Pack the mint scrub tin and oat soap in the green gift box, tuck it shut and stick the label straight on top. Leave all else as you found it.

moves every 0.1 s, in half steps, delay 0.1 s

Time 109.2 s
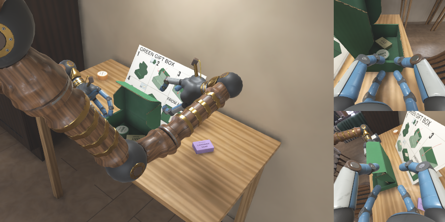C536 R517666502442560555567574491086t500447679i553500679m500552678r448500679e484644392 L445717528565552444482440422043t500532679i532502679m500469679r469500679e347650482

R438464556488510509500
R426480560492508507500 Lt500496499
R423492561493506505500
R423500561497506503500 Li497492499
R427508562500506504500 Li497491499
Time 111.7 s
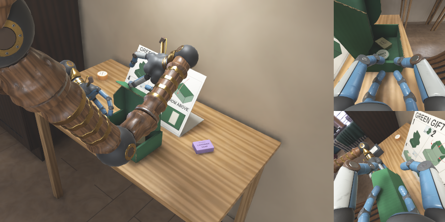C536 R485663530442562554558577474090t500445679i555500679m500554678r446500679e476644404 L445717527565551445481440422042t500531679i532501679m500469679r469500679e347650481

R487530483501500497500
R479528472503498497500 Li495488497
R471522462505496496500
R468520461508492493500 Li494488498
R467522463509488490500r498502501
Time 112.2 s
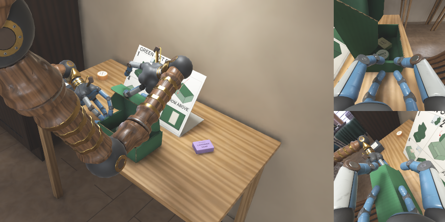C536 R480670523443562554561576478090t500445679i555500679m500554678r447499678e470648398 L445717527565551444481440422042t500531678i532500679m500469679r469500679e347650481

R471526468514484486500
R477532472518480485500r497503501 Lt500497500
R480538475518480485500m499501501 Li494488497
R483542478515482484500m498501501
R483548478515482484500 Lt500498499
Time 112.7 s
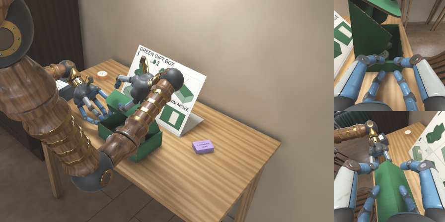C536 R473679516442561554573569500090t500445679i555500679m501554679r446499679e462653390 L445717527565551444481440422042t500531679i532500679m500469679r469500679e347650481

R483552478516482485500r498504501
R481550477518482485500m497501500 L499510498501498504500
R481544477519480482500r500505500 Li493488497
R481540477518480480500
R483536478519480482500m495502501r503505499
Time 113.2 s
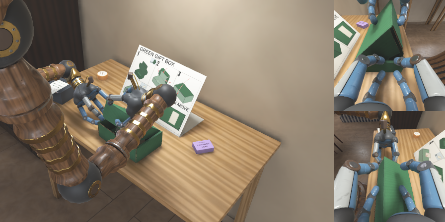C536 R468691510443562554581554524089t500445679i555500679m502553678r442498680e456655383 L445717527565552445481440422042t500531679i532500679m500469679r469500679e347650481

R484534480519478482500m495503501r504506499
R487530483515480484500m494503501r505506498
R489522487511486489500r506506498 L499504498
R493516492r507505498 L496496501t500499500
R493510492494506507500m493501501r507505498 L486484509
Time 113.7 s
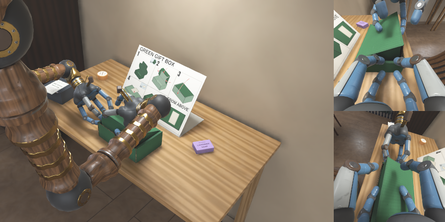C536 R464698505443561554582538543091t500445679i555500679m502556679r442500679e450657378 L445716527565552445482440422041t500530678i532499679m500469679r469500679e347650481

R493506492484514515500r507504498 L473470519501498502500i493491496e484498504
R491506488479518519500m492500501 L456466525500492500500i493493496e476502492
R488512485479520519500r502500500 L443470526499486498500t500501500i499504500
R488518485482518515500m496499500r498497501 L432484519500476496500i504510502
R493522488487514511500r497496501 L426496513500470496500i505511503
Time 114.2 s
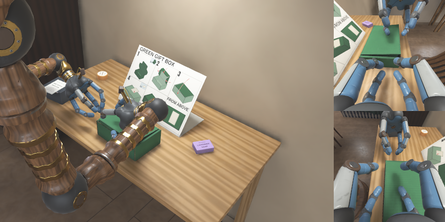C536 R462701503443562554581554525090t500445679i555500679m497555680r449504678e448658376 L435710534570552450488440421041t500530679i526491676m500469679r469500679e342652477

R497520493492508507500m498501500 L422504508500466494500
R499514496497504503500m499501500 L422506508500464494500i503503501
R499510498m499503500 L424506507500464494500
R497508499499500503500 L426504507500464494500
Rm498506501 L426502507500464494500
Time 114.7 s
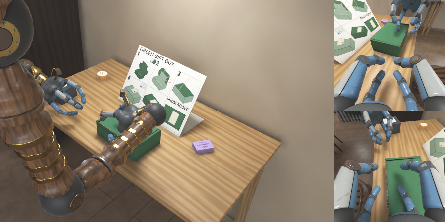C536 R461705502443562554580558517085t500445679i555500679m500550678r446501678e446658375 L414711538585547477511441420042t500530678i531500679m500469679r469500679e342658454

R497504499m497508502 L428500508500464494500
Rm497509502 L431498509500464496500
Rm497510502 L434496508500464496500
Rm497511503 L440496510500462494500
Rm497512503 L443496513502462493500
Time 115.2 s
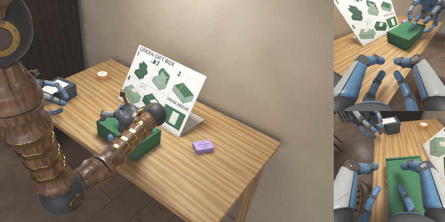C536 R461705502443562554580558517085t500445679i555500679m500550678r446500678e447658375 L395710541590542508535440428042t500530678i531500679m500469679r469500679e349659437

Rm496513503 L444496517502464493500e532496467
Rm496513503 L445496519500464494500
Rm496514503 L448500522500462494500
Rm496515503 L450502525502462493500
Rm496516503 L449506530502462495500
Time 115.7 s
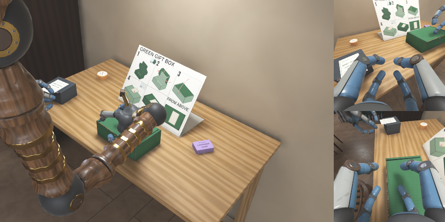C536 R461705502443562554580558517086t500445679i555500679m500551678r446500678e447658375 L379710548584537539554437444042t500530678i531500679m500469679r469500679e357658427

L450510532500464494500
Rm496517503 L449512536500462494500
Rm496518503 L449514536502462495500
L456514531500468496500
Rm495519503 L465512526500476496500
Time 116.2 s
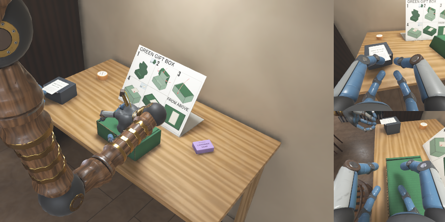C536 R461704502443562554580558517086t500445679i555500679m500551678r446500678e447658375 L365713558568532566565433464042t500530678i531500679m500469679r469500679e361657424

Rm495520503 L478508517502484499500
L489502506500490500500
Rm495521503 L498500501500496500500
hold
Rm495522502
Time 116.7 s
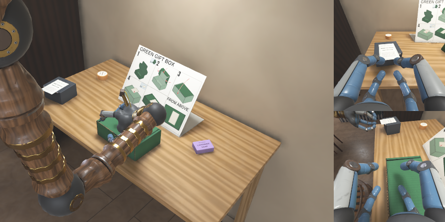C536 R461704502443562554580558517087t500445679i555500679m501552679r446500678e447658375 L360714562562531572568432471042t500530678i531500679m500469679r469500679e362657424

hold
Rm495523502
hold
hold
Rm494523502 L502500499
Rm494524502 Le506500504
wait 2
Rm494525502
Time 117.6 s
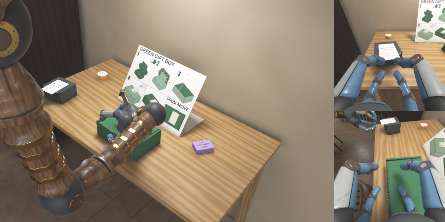C536 R461704502443562554580558517088t500445679i555500679m500553678r446500678e447658375 L361714562562531572568432471042t500530678i531500679m500469679r469500679e363657425

R502508499 L503498503
R505506496 L510500509
R509506490m494526502 L516502520
R516506485 L523504528
R519500482 L526504529
R517490483m491525502 L524502525
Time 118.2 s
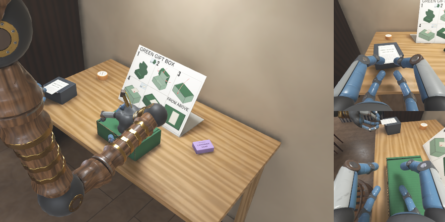C536 R462704500443562554580558518090t500445679i555500679m503555679r446500678e446658375 L364715567562531572568432471042t500530678i531500679m500469679r469500679e361657427

R516476485m490522501 L520498518t500495500i495500500m500506500r506500500
R515462490m491517501 L513498512t500490500i489500500m500511500r511500500
R519456495t500505500i494500500m500493499r505500500 L508498505t500489500i488500500m500513500r512500500
R525456497t500511500i489500500m505494498r510500500 L503498501t500488500i488500499m500513499r513500499
R525464497t500512500i488500500m506494498r511500500 Lt500498500i497500499m500503499r503500499
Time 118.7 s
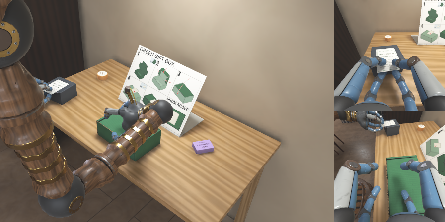C536 R467697498443562554579558517109t500446679i554500679m494574681r447500678e447658374 L369716572562531572568432471025t500522679i523500679m500478680r477500679e359658429

R518476497t500512500i488500500m503495499r511500501 Lt500496498i493500497m500508496r508500496
R512486498t500512500i488500500m501489500r511500501 Lt500496500i496500500m500504500r504500500
Rt500512500i488500500m500488500r512500500 Lt500496501i497500501m500503501r503500501
Rt500512500i488500500m500488500r513500500 Lt500497501i498500502m500501502r502500502
Rt500512500i487500500m500487500r513500500 Lt500499499i499500499m500502499r502500499
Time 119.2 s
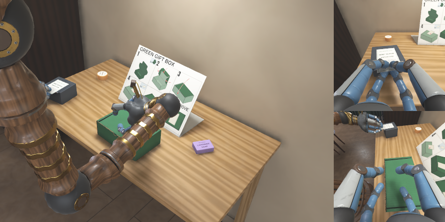C536 R471691498442562554579559517074t500466679i536500679m500559679r463500679e450657376 L369716572562531572568432471008t500514679i515500678m500486679r486500679e359658429

Rt500505500i488500500m500487500r512500500 Lt500496496i493500495m500508494r507500495
Rt500505500i494500500m500487500r507500500 Lt500494495i491500493m500510493r510500493
Rt500503500i495500499m500487500r505500499 Lt500495497i494500497m500507496r507500496
Rm500487499 Lt500494497i494499497m500508496r508500496
Rm500487500 Lt500493496i492499496m500510494r509500494
